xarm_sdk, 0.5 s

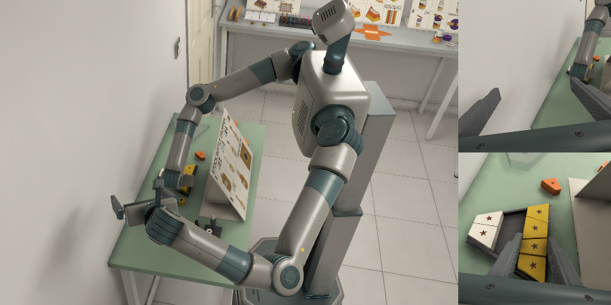R 544 -143 40, -18 -69 -70, -97 25 0, 46. L 669 324 459, 34 -81 -48, -94 -32 -12, 128. Base. Camera 522 1122 1350, -10 -73 -67, -99 9 5
right.set_servo_cartesian([543.8, -142.8, 40.2, 179.7, -45.3, -104.1])
right.set_gripper_position(304)
left.set_servo_cartesian([669.1, 323.7, 458.9, -166.5, -60.3, -82.8])
left.set_gripper_position(850)
base.move(0.0, 0.0, 0.0)

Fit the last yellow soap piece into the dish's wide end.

right.set_servo_cartesian([543.4, -143.2, 39.0, 180.0, -45.3, -104.4])
right.set_gripper_position(404)
